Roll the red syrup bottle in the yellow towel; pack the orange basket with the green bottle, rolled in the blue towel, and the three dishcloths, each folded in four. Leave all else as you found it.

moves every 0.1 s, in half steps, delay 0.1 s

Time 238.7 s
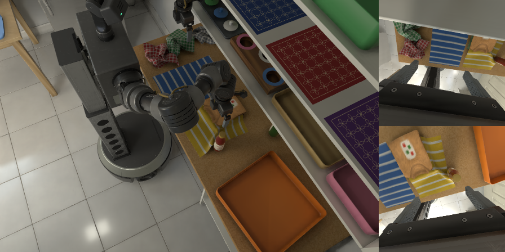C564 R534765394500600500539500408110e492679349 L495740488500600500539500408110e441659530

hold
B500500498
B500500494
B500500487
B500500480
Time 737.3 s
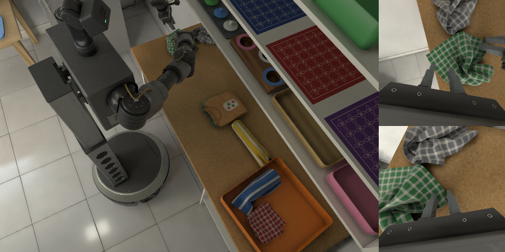C564 R509829538528583547586500449025e496746447 L480812569537593505501505400033e398722568

R501508498
R501508498498500499494
hold
R504508498498500499497
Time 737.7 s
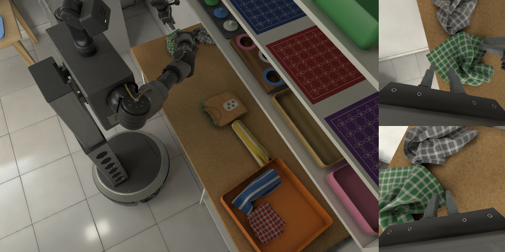C564 R509829538528583547586500449019e496746447 L480812569537593505501505400033e398722568

hold
R504506498498500499496
hold
R502508497499500502497
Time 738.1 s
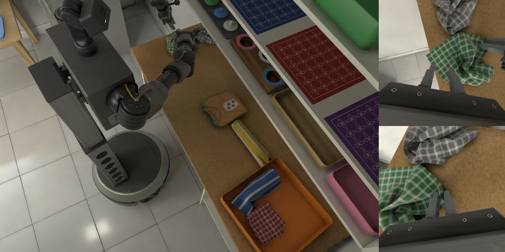C564 R509829538529583547586499449013e496746448 L480812569537593505501505400033e398722568

hold
R502508497498502499495
R502508497498500499495
hold
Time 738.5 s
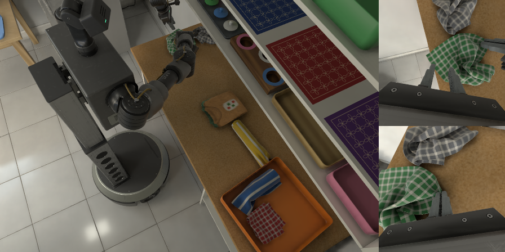C564 R509829538529583547586500449003e496746448 L480812569537593505501505400033e398722568

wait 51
R501504498
R502498497
R502494494500498500500
R502490487501494498495
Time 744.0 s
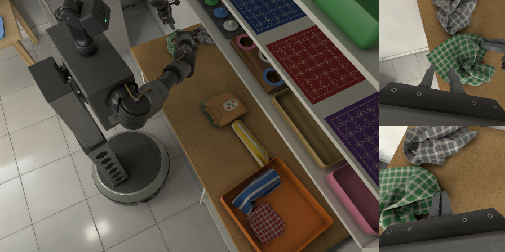C564 R510829537528583547586500449003e497746447 L481812569537593505501504400033e398722568

R504490475504492498500
R505490464504492498500
R506492459504492498500
R504494461503490500500
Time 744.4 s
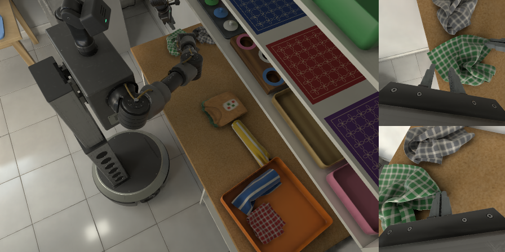C564 R510827533527582550588499453002e505745442 L481812569537593505501504400033e398722568

R504496465503488500500
R504498468503488500500
R504498468506488499500e541488466
R504498471506488499500e536488469
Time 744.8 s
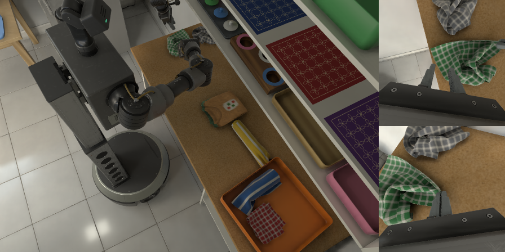C564 R511826525524581554592500460002e517744432 L481812569537593505501504400033e398722568

R504496471503488500500e532492467
R503498472503488500500e530498467
R506498472503486500500
R506500472503486500500
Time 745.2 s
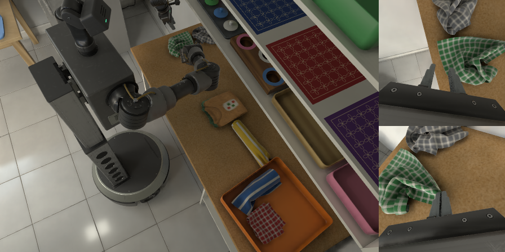C564 R512825519520579558595500468002e523743426 L481812569537593505501504400033e398723568

R505498476503488500500
R503498480503490500500
R504498485503494500500
R501500488503494500500
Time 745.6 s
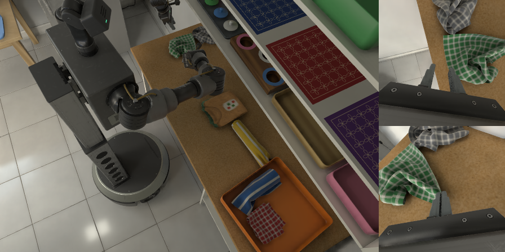C564 R513825515516578561597500475002e527742422 L481812569537593505501504400033e398722568

R502500494
hold
hold
hold
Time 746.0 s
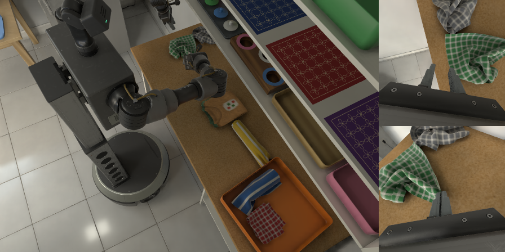C564 R513825514514577562597500477002e528742419 L481812569537593505501504400033e398722568

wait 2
R494500495 L501500498
R487500490498502499500 L501500496501502498500
R480500483 L502500494501504498500
R476498479497504500500 L502498491
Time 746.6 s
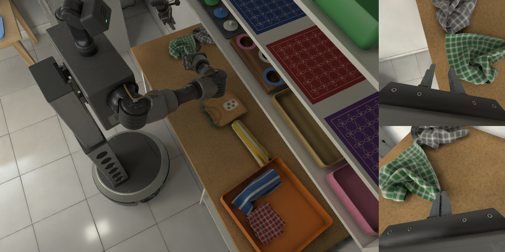C564 R511825512515577561597500477002e529742419 L481812569538592505500505400033e398723568

R471498476e501498498 L503498490498506499500
R468498473497504500500e501498498 L504498488498506499500
R466500469497504500500e500504497 L504500491498506499500
R464500468497504500500e500506497 L504500488500506497500
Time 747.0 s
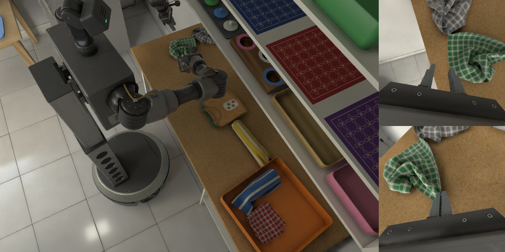C564 R506825507516578560597500474002e529742419 L482812567539592503497504400033e398723568

R467500468497504500500e498506499 L504500488500508497500
R467500468497506500500e497506500 L504500488500508497500
R468502466496506502500e496506502 L504500488500506500500
R470502467496506502500 L503500490500506500500
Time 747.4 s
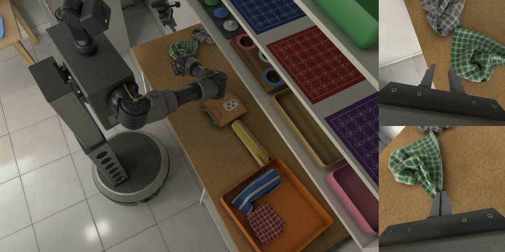C564 R498825500518580558595500470002e529744418 L482812565540592500492504400033e398723568

R471504468497506500500 L503500490498506499500
R476502472497506500500 L503498492500506497500
R481502478 L502500491
R486500485497502500500 L502500494500502500500
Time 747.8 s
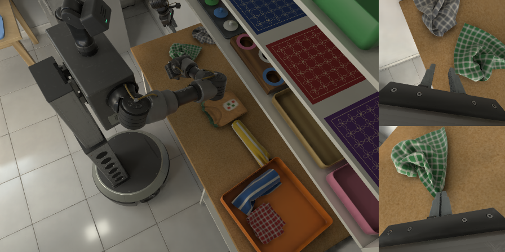C564 R494825495520581556594500467002e528746418 L483812563541591499488504401033e398723568

R494500491500502500500
R498500496
hold
hold
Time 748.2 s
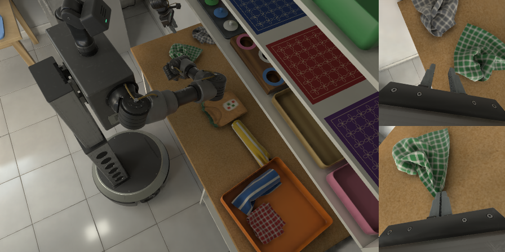C564 R492825493520581555594500466002e528746418 L483812562541591498487504401033e399723568

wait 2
L506498492500504500500
L515498484500506497500
L526496475500510497500e524496495
L532498467500512497504e528496493
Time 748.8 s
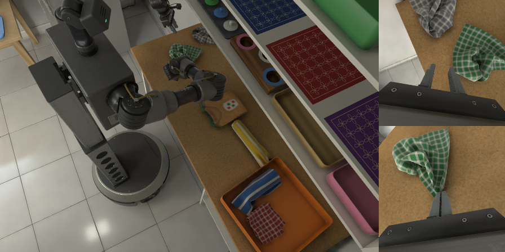C564 R492825493520581555594500466002e528747418 L485812560542591497485504401033e401723568

L542496461499514494500e534498491
L546496459499516494505
L548498459499516494500
L550500460500516497500
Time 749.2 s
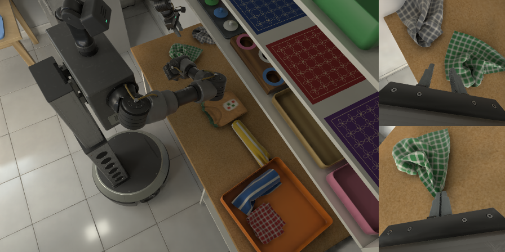C564 R492825493520581555594500466002e528746418 L493811553544590492475504403038e408723565

L549504462498514499500
L549506465497514500500
L548512466497512500500
L550518470497512500500
